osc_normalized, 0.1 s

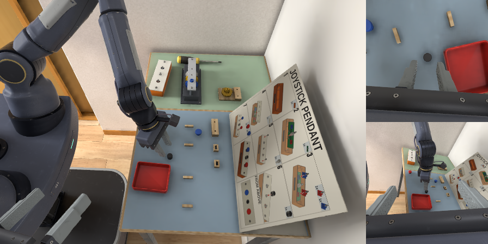R 330 -192 1121, 32 89 -32, 90 -18 40, 110. L 479 60 854, 30 -12 -95, -37 -93 0, 34. Base. Camera 543 -302 1524, -1 57 -82, 100 4 1

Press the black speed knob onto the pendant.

[0.000, 0.000, 0.000, 0.000, 0.000, 0.000, -1.00, 0.019, -0.008, -0.055, 0.014, -0.002, -0.001, 0.38, 0.000, 0.000, 0.000]
